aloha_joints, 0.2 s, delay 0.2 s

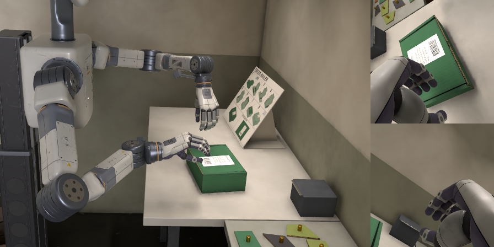R joints 14 53 -54 132 -54 -57 92, 507 -167 164, 84 10 -53, 53 6 85, 20, tips 15 29 125, 21 65 126, 5 64 125, -13 64 122, -28 67 109. L joints 75 42 -72 100 87 -76 -19, 527 129 162, -6 21 -98, -28 94 22, 41, tips 15 -19 124, 21 -75 125, 4 -75 126, -12 -76 122, -28 -78 110. Torso joints 693. Base. Camera 348 -1442 745, 7 93 -35, 100 -6 5
[1.301, 0.732, -1.260, 1.741, 1.523, -1.326, -0.327, 0.43, 0.015, -0.019, 0.124, 0.021, -0.075, 0.125, 0.004, -0.075, 0.126, -0.012, -0.076, 0.122, -0.028, -0.078, 0.110, 0.249, 0.931, -0.938, 2.298, -0.937, -0.987, 1.597, 0.21, 0.015, 0.029, 0.125, 0.021, 0.065, 0.126, 0.005, 0.064, 0.125, -0.013, 0.064, 0.122, -0.028, 0.067, 0.109, 0.693, 0.000, 0.000, 0.000]

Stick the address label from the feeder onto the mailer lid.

[1.299, 0.860, -1.213, 1.794, 1.591, -1.368, -0.398, 0.43, 0.015, -0.019, 0.124, 0.021, -0.075, 0.125, 0.004, -0.075, 0.126, -0.012, -0.076, 0.122, -0.027, -0.078, 0.110, 0.248, 0.932, -0.937, 2.295, -0.938, -0.985, 1.601, 0.22, 0.015, 0.029, 0.125, 0.021, 0.065, 0.126, 0.005, 0.063, 0.125, -0.013, 0.065, 0.122, -0.028, 0.067, 0.109, 0.693, 0.000, 0.000, 0.000]
